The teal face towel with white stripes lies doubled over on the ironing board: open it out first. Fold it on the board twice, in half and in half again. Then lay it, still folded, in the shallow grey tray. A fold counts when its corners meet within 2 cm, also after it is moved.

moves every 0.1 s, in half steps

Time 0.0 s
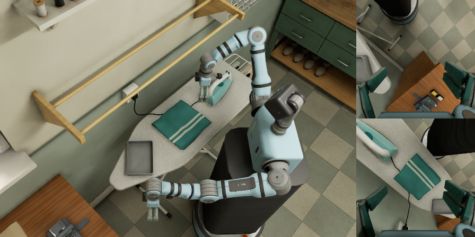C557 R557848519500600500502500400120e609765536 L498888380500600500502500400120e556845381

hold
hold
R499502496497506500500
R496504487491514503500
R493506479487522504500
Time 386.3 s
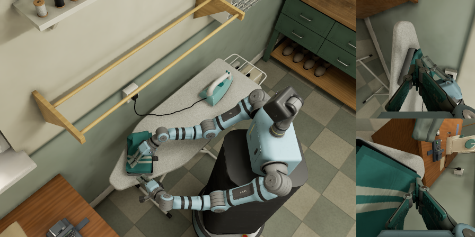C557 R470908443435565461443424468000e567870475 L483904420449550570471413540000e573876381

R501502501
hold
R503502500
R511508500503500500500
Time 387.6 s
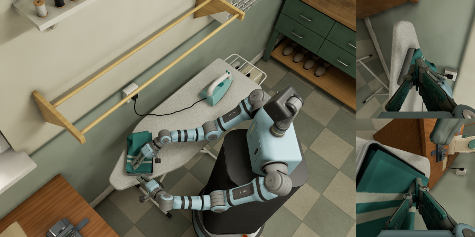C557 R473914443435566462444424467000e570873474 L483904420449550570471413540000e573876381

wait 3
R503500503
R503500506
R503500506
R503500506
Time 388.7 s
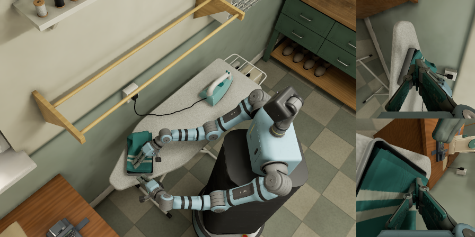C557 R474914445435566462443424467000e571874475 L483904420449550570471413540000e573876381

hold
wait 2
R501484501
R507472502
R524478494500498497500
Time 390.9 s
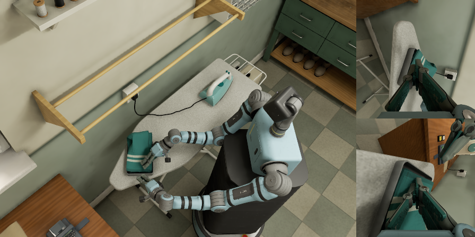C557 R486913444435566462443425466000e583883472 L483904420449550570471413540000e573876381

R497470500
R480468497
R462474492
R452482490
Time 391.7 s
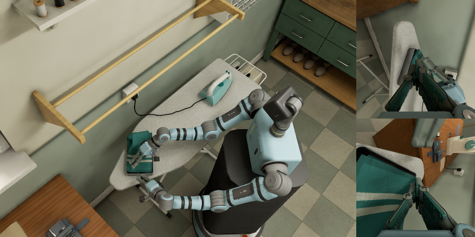C557 R471906442436566462443425466000e568871473 L483904420448550570471413540000e573876381

hold
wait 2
R500498500
hold
hold
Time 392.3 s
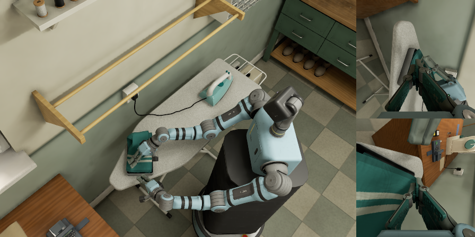C557 R470906442435566462443425466000e567869474 L483904420449550570471413540000e573876381

R500498500
hold
hold
hold
R517464512500498500500 L502490496499500499511
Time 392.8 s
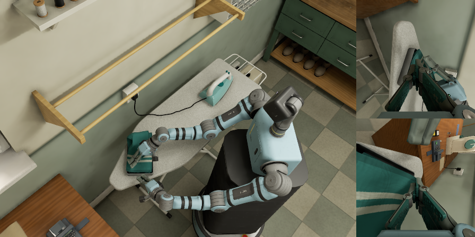C557 R470906442435566462443425466000e567869473 L483904420449550570471413540000e573876381

R535430525500496500500 L504480490496498498523
R546420537500496500500 L506472486494498497500
R547432541499494501515 L507472487496500498522
R548446551499492499500 L505474487496500498500
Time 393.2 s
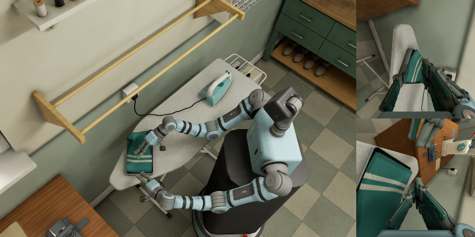C557 R480890450436565460445424465003e572875476 L484898417449553568469415543034e573876380

R551460559499492499530 L503476489496500498514
R555476572500490500500 L503474489496498496500
R557484578500490500517 L503474489496498496515
R562486582499490499500 L504472490
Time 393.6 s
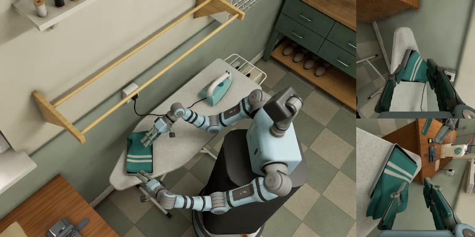C557 R491884464438565456448424462045e576881489 L485893414449556565467417545057e573875379

R560488581499490499522 L504472490496500498515
R560490581500488500500 L505472487494500497500
R559490579500490500522 L505474487494500497514
R560490581500490497500 L505476487
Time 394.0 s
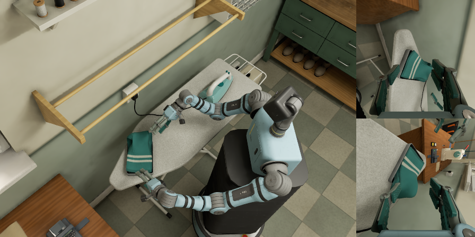C557 R502882479440564452450423459068e584882511 L486888412450559564465419547076e572874378

R560488581500490497523 L503474489496498498514
R562488582499490499500 L503472489496498498500
R559488576499490499500 L504474490496500496500
R537492548499492499500 L504484493497500497500
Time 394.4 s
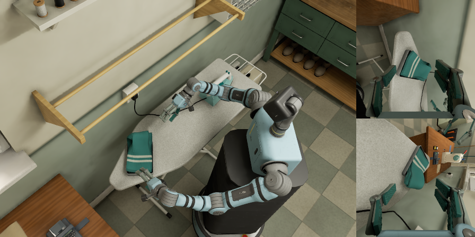C557 R516879497444564448453423456090e597874537 L487882410451562561463421550089e570872377

R514498520
hold
R499500499
hold
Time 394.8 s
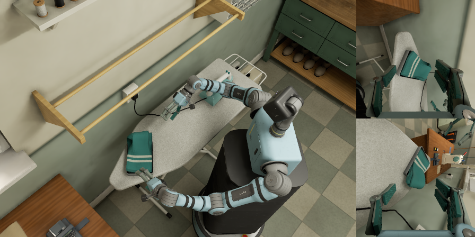C557 R516880498445564447453423456090e599871540 L487882409451562561463421550090e570872377

hold
R504500502
hold
hold
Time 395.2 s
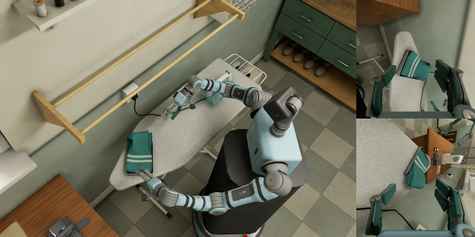C557 R516880498445564447453423456090e600871541 L487882410451562561463421550090e570872377

L500500500
hold
hold
hold
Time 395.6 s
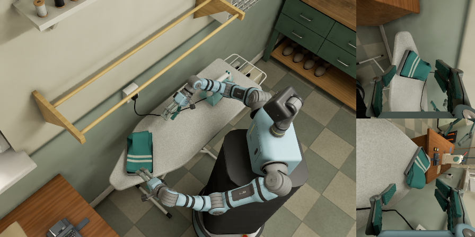C557 R516880498445564447453423456090e600871541 L487882410451562561463421550090e570872377

hold
hold
hold
hold
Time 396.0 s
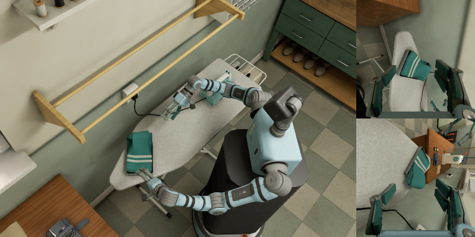C557 R516880498445564447453423456090e600871541 L487882410451562561463421550090e570872377

done
